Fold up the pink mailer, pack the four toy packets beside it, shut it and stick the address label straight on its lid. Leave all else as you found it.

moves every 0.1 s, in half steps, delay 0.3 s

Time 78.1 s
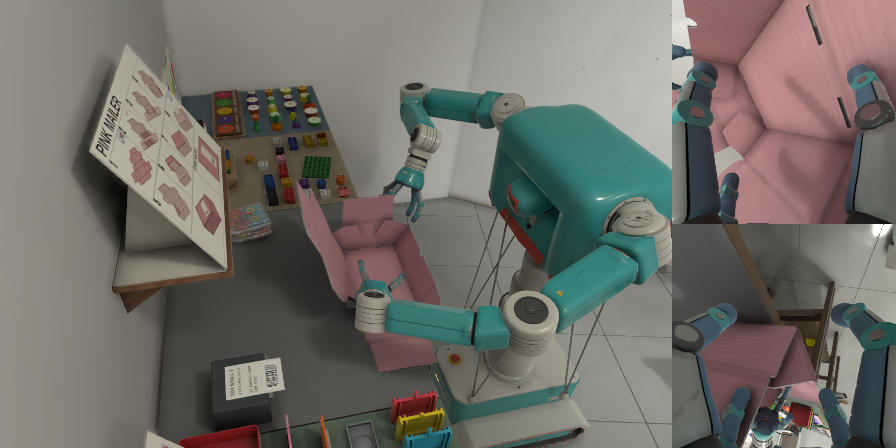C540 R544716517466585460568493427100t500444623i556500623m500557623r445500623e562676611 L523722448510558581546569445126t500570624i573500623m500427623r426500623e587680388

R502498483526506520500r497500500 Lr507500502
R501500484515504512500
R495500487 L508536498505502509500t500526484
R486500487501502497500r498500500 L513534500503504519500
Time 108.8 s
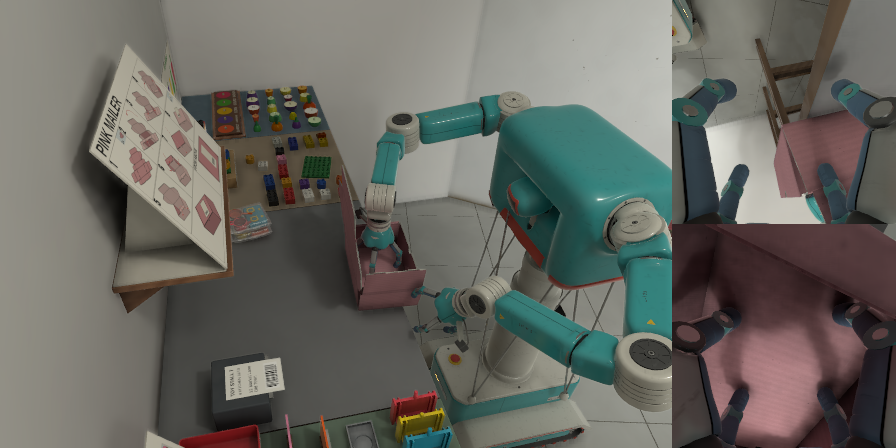C540 R527734486501600500597499476093t500447623i557500622m500554623r443500623e547674555 L556727436463580547435514425100t500557623i557500623m500443623r445500623e621669356

L490456516466488509500r496500500
L491460522468484508500
L489468531467482506500
L488474538469484505500r493500500
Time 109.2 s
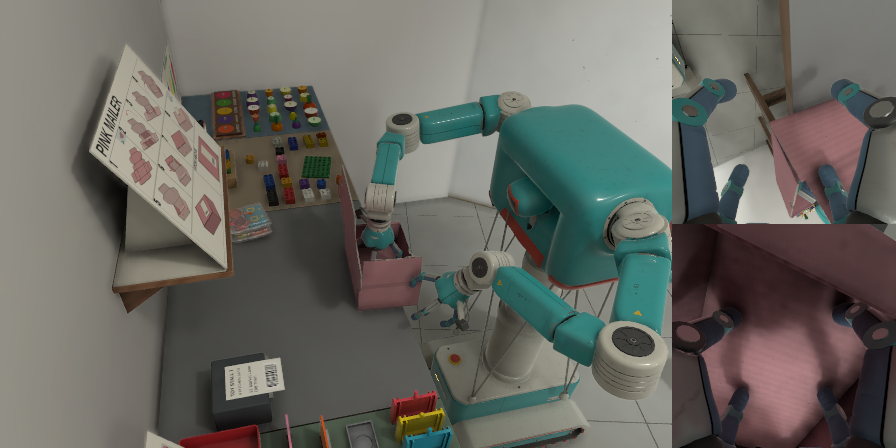C540 R527734486501600500597499476093t500447623i557500622m500554623r443500623e547674555 L554721438454585526435488425100t500557623i557500623m500443623r443500623e614666360

L491486530481492503500r489500499
Lr484500499
Lr484500498
Lr486500498
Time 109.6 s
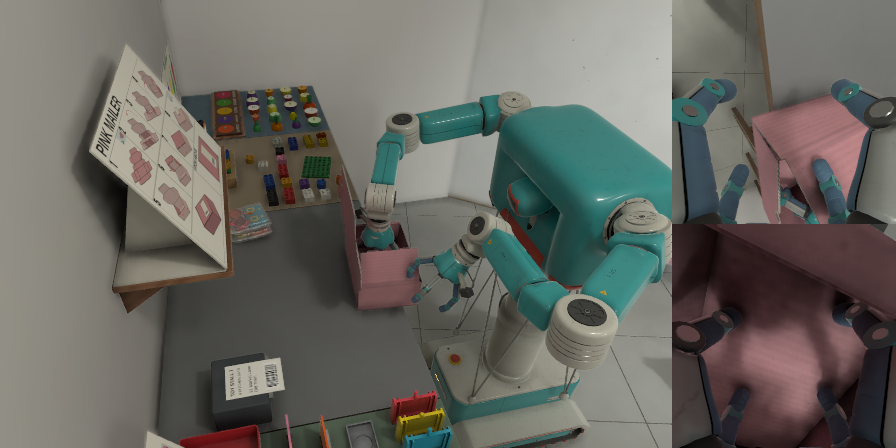C540 R527734486501600500597499476093t500447623i557500622m500554623r443500623e547674555 L552714443447585500447467422100t500557623i557500623m500443623r452500624e598663371

hold
Lr491500498
Lr493500498
L491510514501502493500r495500499
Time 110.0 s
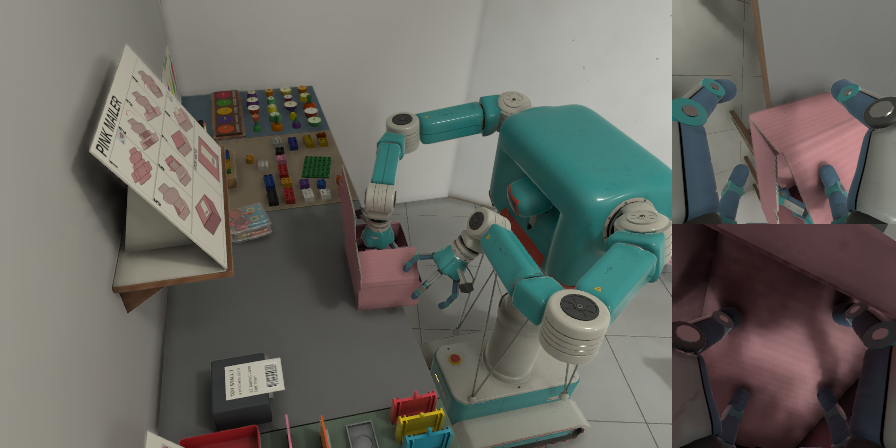C540 R527735486501600500597499476093t500447623i557500622m500554623r443500623e547674555 L552714444447585499447466422100t500557623i557500623m500443623r441500623e596662374

L479520533503502485500r497500499
L472532542504502478500r498500500
L473542534504502469500r499500500
L479544520501500463500r502500501
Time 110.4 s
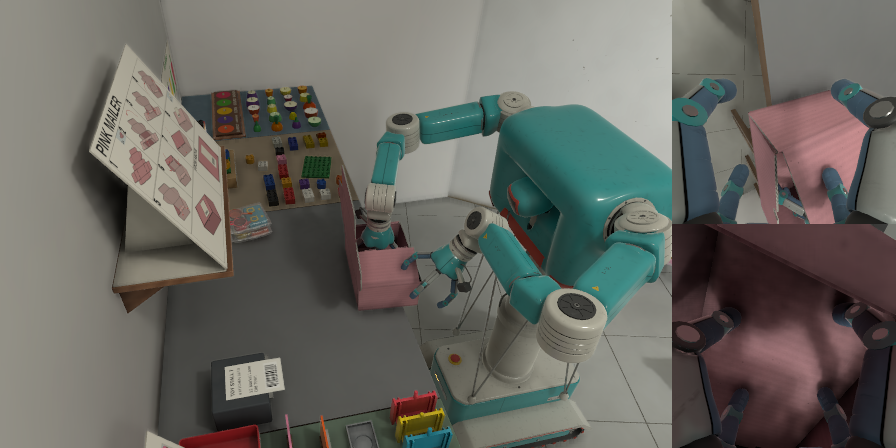C540 R527734486501600500597499476094t500447623i557500622m500554623r443500623e547674555 L551715446449586500446468422100t500557623i557500623m500443623r438500622e595663374

L481540507499498462500r504500501
L487536496495498464500r506500501
L492532488488496468500r506500501
L496530484480496474500r507500501
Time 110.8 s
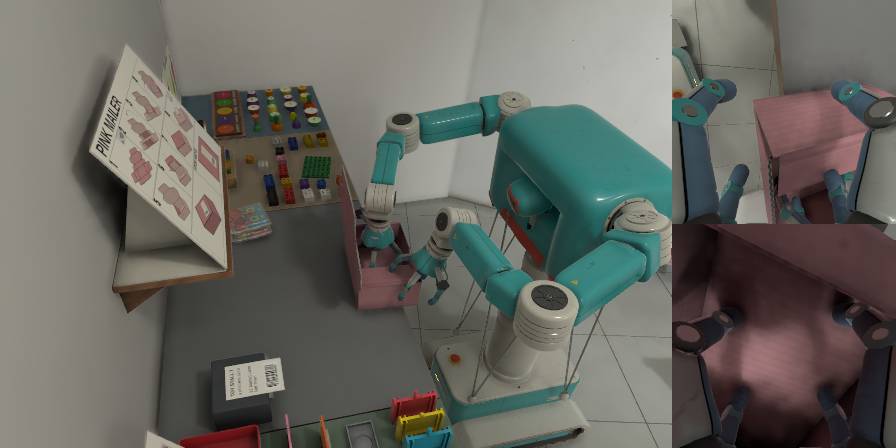C540 R527734486501600500597499476094t500447623i557500622m500554623r443500623e547674555 L546723452470595502440483422100t500557623i557500623m500443623r436500622e589667383

L501526484473496483500r507500501
L506520486476488492500r507500501
L507510492489476501500
L508502494502468508500r506500501
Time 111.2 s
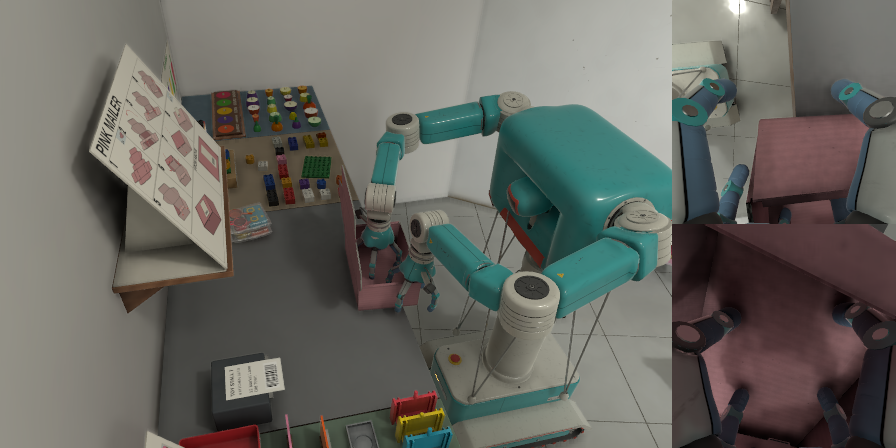C540 R527734486501600500597499476094t500447623i557500622m500554623r443500623e547674555 L546730450491599490439487422100t500557623i557500623m500443623r440500622e584668390

L508502494506464511500e507498487
L506502495506464511500r508500502e507500487
L504500491506462511500r511500502
L503498485503466510500r512500502
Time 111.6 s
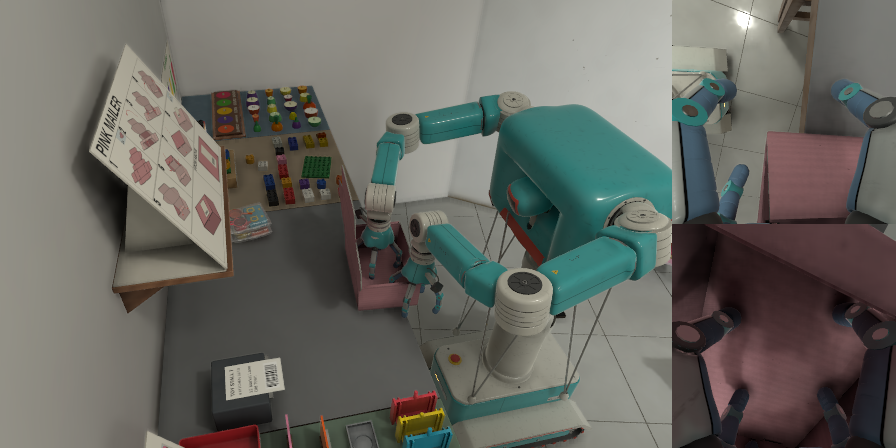C540 R527734486501600500597499476094t500447623i557500622m500554623r443500623e547674555 L548732449492598484454482413100t500557623i557500623m500443623r439500622e583669393

L501496479501476506500r514500502
L499494480500484504500r514500501
Lr514500501
Lr513500501
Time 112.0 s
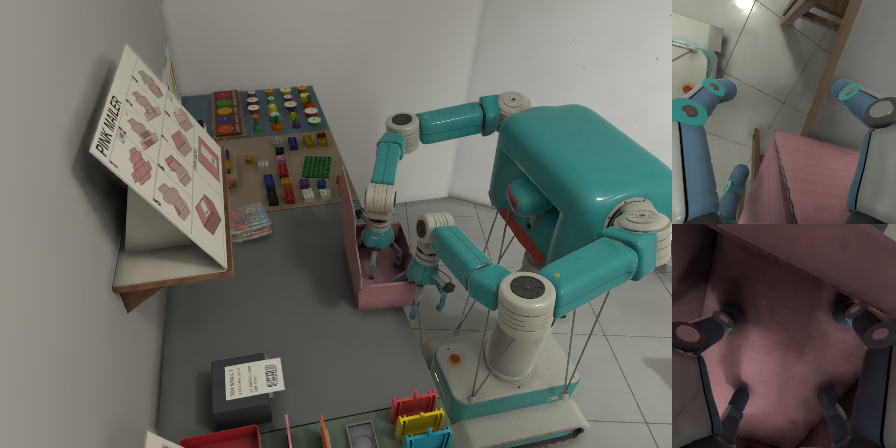C540 R527734486501600500597499476094t500447623i557500622m500554623r443500623e547674555 L549732449489598485474482405100t500557623i557500623m500443623r439500623e584670391

Lr513500501
hold
L500500496r513500500
L498502501
L498502505
L497498508
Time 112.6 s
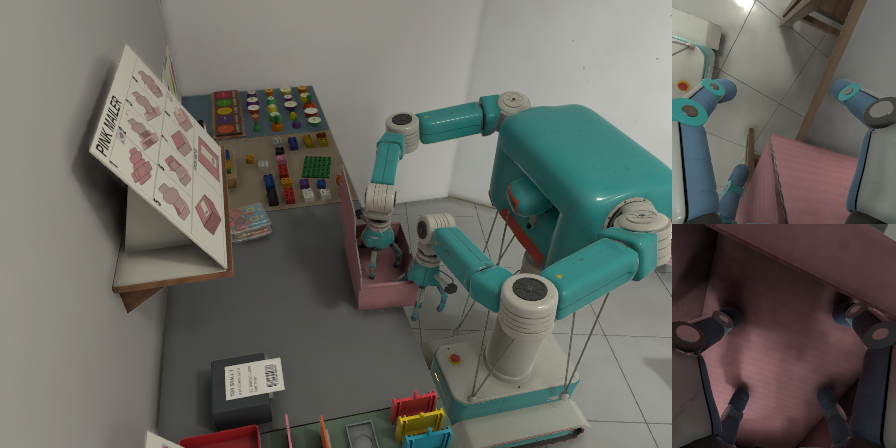C540 R527734486501600500597499476094t500447623i557500622m500554623r443500623e547674555 L549732448488598485478482404100t500557623i557500623m500443623r442500623e584670390

L497490506
L497478504r504500500
L498476501r500500501
Lr498500500
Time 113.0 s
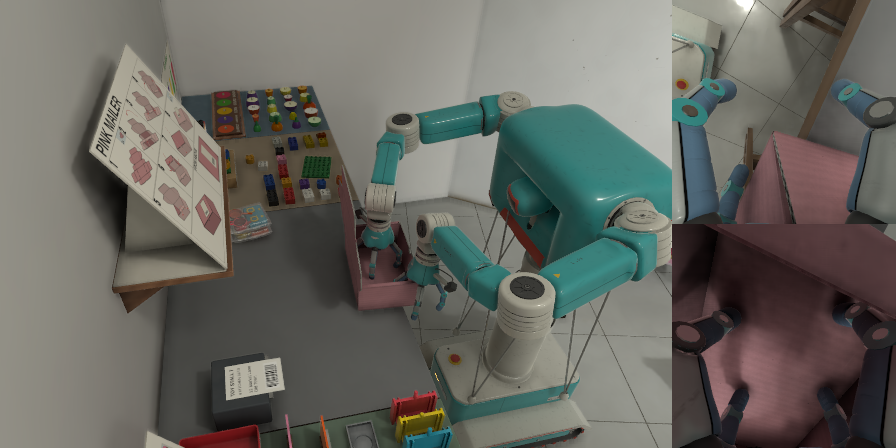C540 R527734486501600500597499476094t500447623i557500622m500554623r443500623e547674555 L549732449488598484479482404100t500557623i557500623m500443623r451500623e584670391

Lr496500500
Lr495500500
Lr494500500
L496490502499504498500r494500500
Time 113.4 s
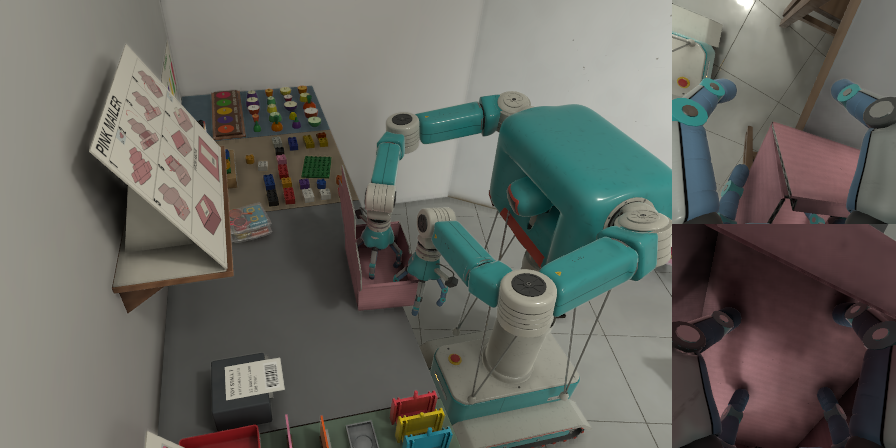C540 R527734486501600500597499476094t500447623i557500622m500554623r443500623e547674555 L549729449488598484479482404100t500557623i557500623m500443623r452500624e583668391

L493474504500512496500
L489458501500522491500r497500499
L487446493498528488500
L487442489497530486500
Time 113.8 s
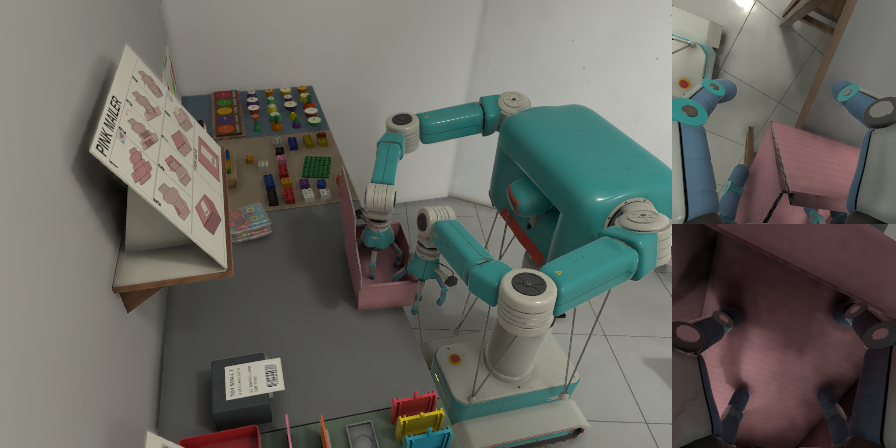C540 R527734486501600500597499476094t500447623i557500622m500554623r443500623e547674555 L549727449488598484477482404100t500557623i557500623m500443623r445500624e583668391

L486446487499530485500
L484452486500530482500
L482456482500530482500
L465464475498524488500
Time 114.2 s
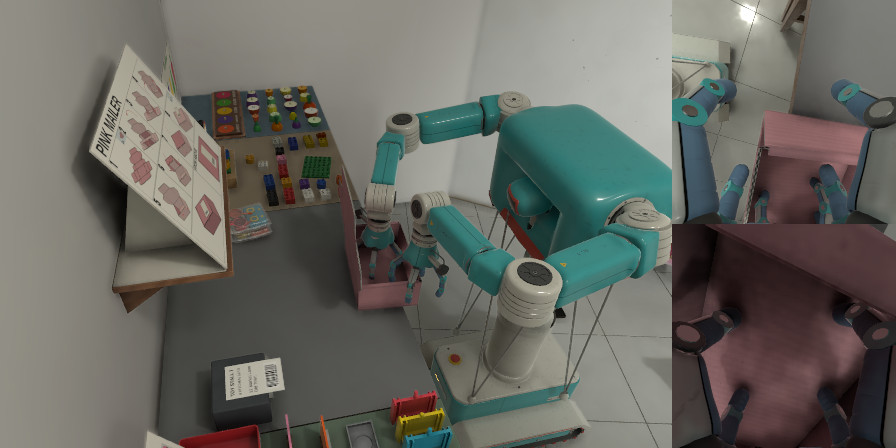C540 R527734486501600500597499476094t500447623i557500622m500554623r443500623e547674555 L547716448494599485456484412100t500557623i557500623m500443623r443500623e583661391

L435482462495512494500
L431498463
L458514476
L484524490
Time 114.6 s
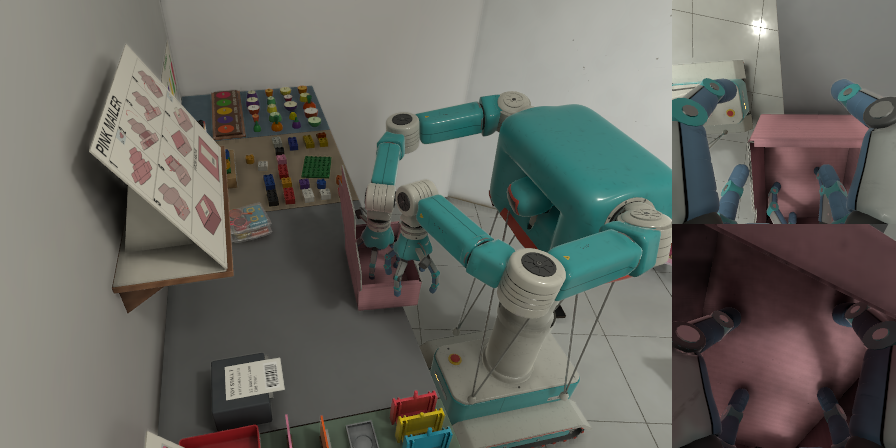C540 R527734486501600500597499476094t500447623i557500622m500554623r443500623e547674555 L541707443502599484438489422100t500557623i557500623m500443623r443500623e583657392

L495528498
L496528500
L497532499e500508500
L497536499e500510500
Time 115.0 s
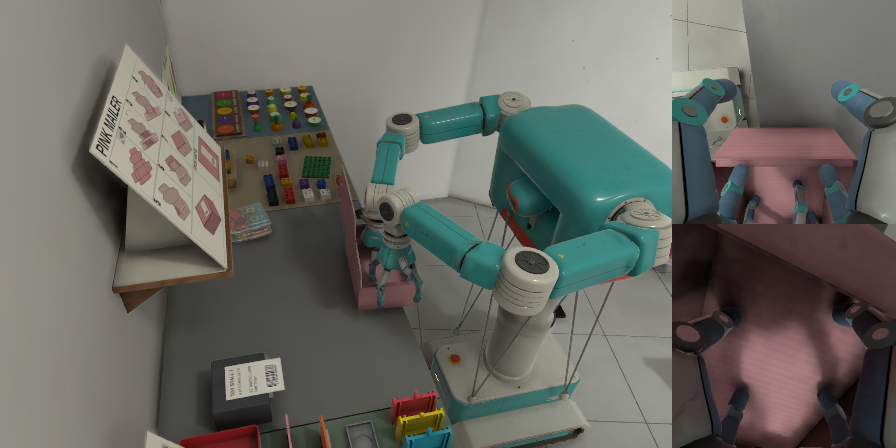C540 R527734486501600500597499476094t500447623i557500622m500554623r443500623e547674555 L533711439502598483438488423100t500557623i557500623m500443623r443500623e581658395

Lm500501501r500500501
L499532498
Lm500502502
hold
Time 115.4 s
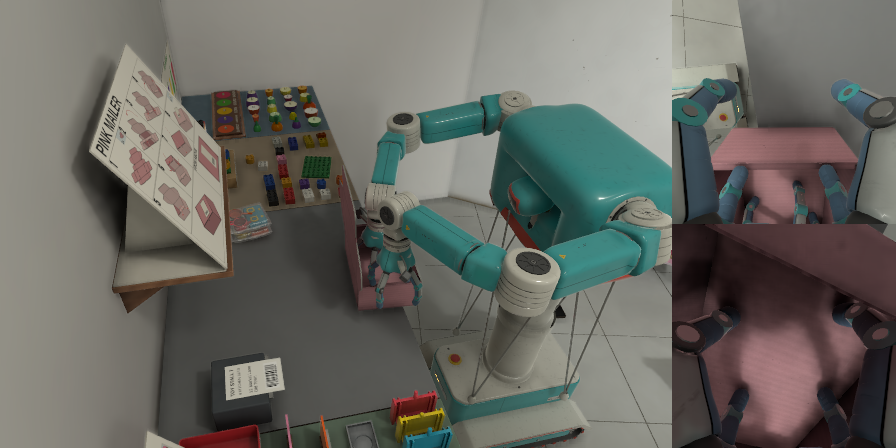C540 R527734486501600500597499476094t500447623i557500622m500554623r443500623e547674555 L533712439501599485438489423101t500557623i557500623m500442622r443500622e582658395

R501508506 L503508501m500502503
R498468505 L506466503r500500502
R498426505 L530450518496498505500m500502502
R503394501t500499500i501500500m500502500r500500501 L566464540503500514500m500501500
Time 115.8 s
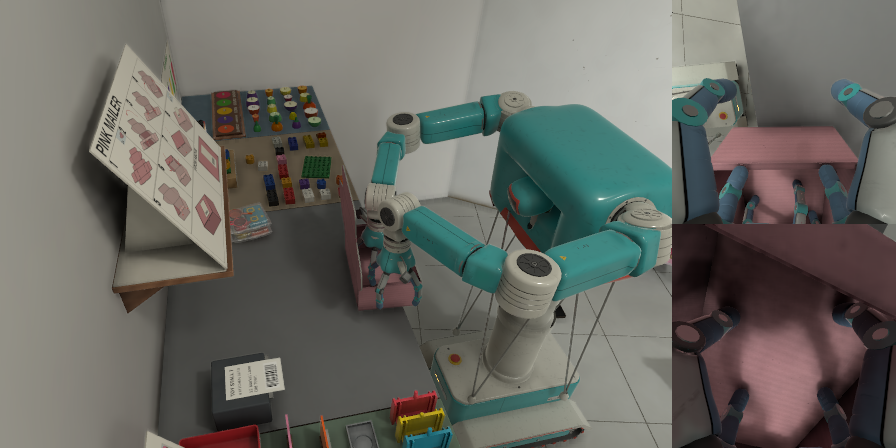C540 R527734486501600500597499476095t500446623i557500622m500554623r443500623e547674555 L533712439501599486438490422101t500557623i557500623m500442622r443500622e582659394

R505396506t500499500r499500500e497442506 L588496553507502517500m500500499r500500499
R501406520500504500500e498444522 L589512558509500518500r500500499
R505424545500512500500 L587514559511500517500m500499499
R511446573500520500500 L591514559511502517500
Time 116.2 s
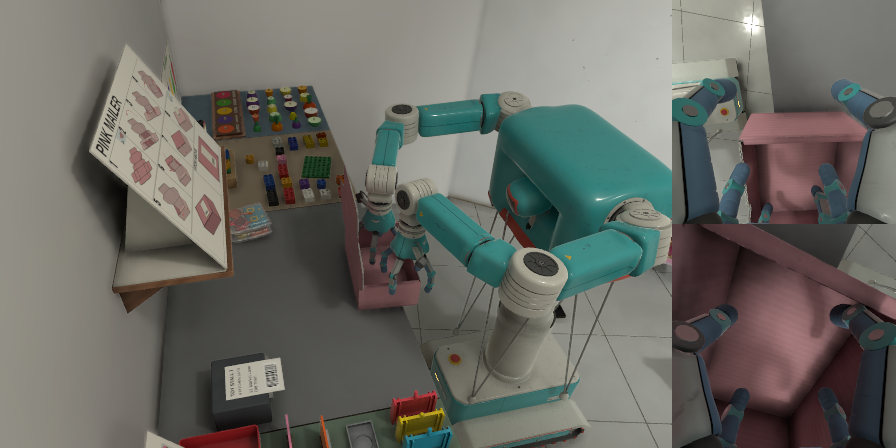C540 R527719487500600500597500475098t500444623i556500623m500556624r443500623e546667556 L542706445496599487438487422099t500557623i557500623m500444624r443500624e583655391

R505462588500522500500 L576524564509502513500
R492472592500520500500 L549544573507500510500
R472478589500518500500 L524560576505500504500
R456480584502516499500 L504566577
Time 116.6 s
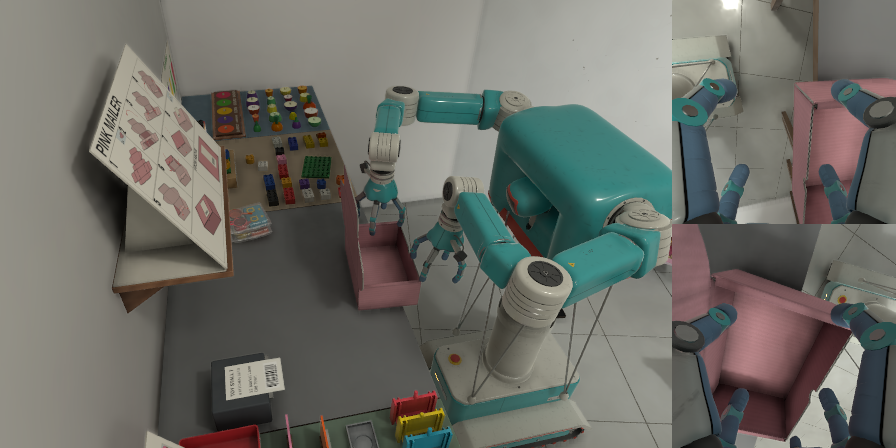C540 R527704499500600500594500465100t500444623i556500623m500557623r443500623e546658566 L561710457482598495439485422100t500557623i557500623m500444623r443500623e585657388

R448482579502512499500 L483566567
R444484579500512500500e513486547 L461560552
R444482579500512500500 L446544530e492520536
R445480576500512500500 L438518507500498500500
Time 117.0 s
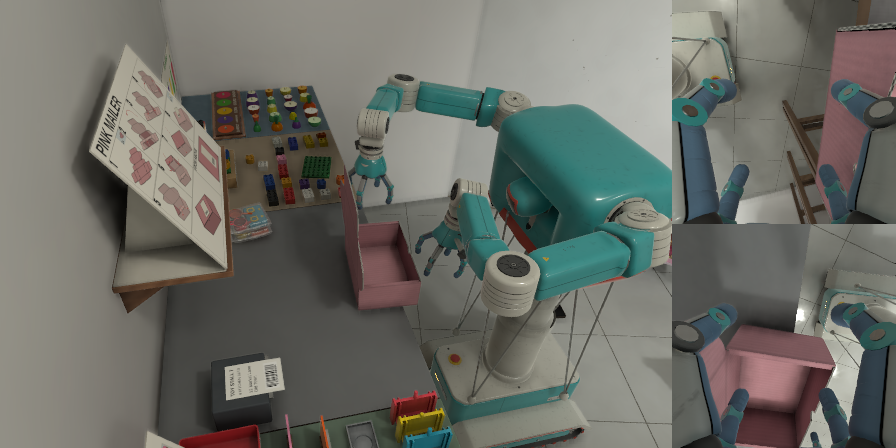C540 R520699518500600500588500453100t500444623i556500623m500557623r443500623e548656582 L565723474480598497440485421100t500557623i557500623m500443623r443500623e579666401

R459484560500510500500 L435500493
R482496530 L435500488501496502500
L433496488501496502500
L434496489500496500500
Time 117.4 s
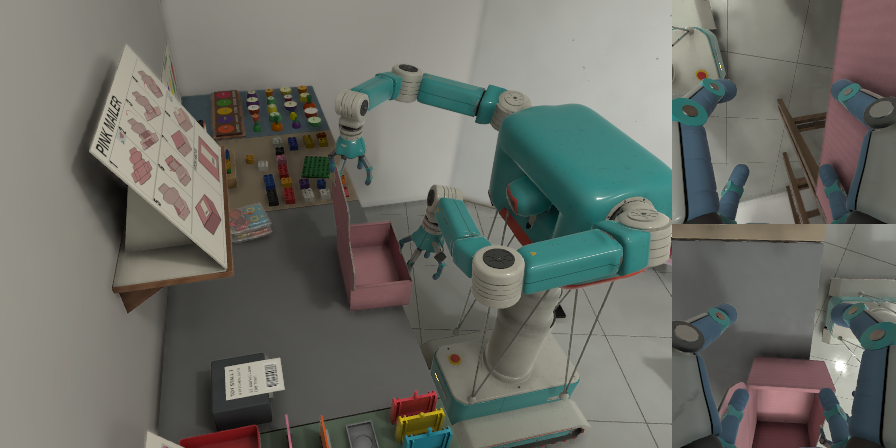C540 R508696535500600500584500445100t500444623i556500623m500557623r443500623e551652591 L552731479480598497441485421100t500557623i557500623m500443623r443500623e576670410

L435496488
L435498488501496502500
L434498489501496502500
L434498489
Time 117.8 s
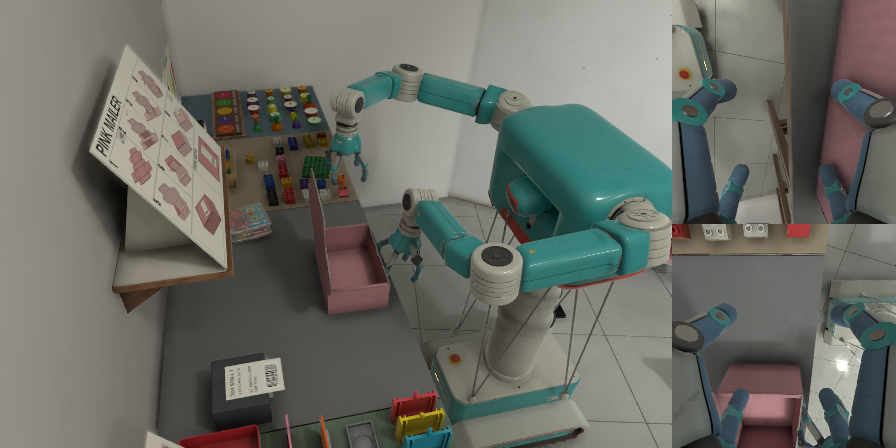C540 R507696537501600500583499444100t500444623i556500623m500557623r443500623e552653592 L537731477480598496443486419100t500556623i557500623m500443623r443500623e576670411

L434496489498496501500
L435496491
L466484486501498502500
L518464479501498502500
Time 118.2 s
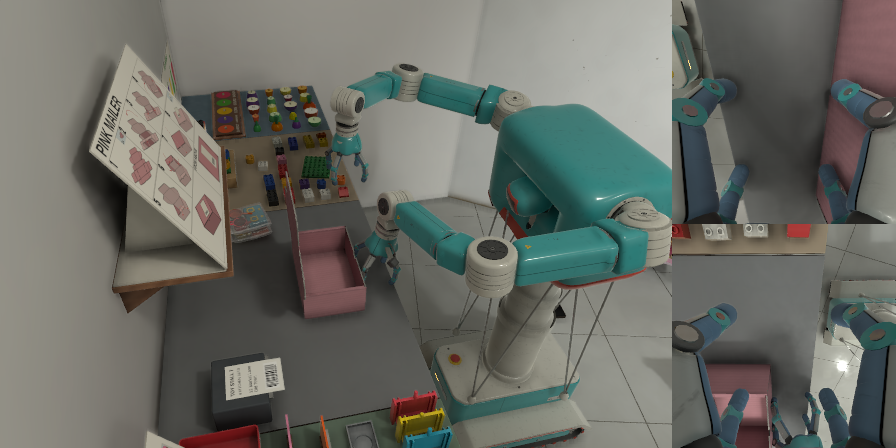C540 R507696537500600500583500445100t500444623i556500623m500557623r443500623e552653592 L522731474480598496445485418100t500556623i557500623m500443623r443500623e575670416

L546452458
L542454433e517470415
L529458417
L524458411
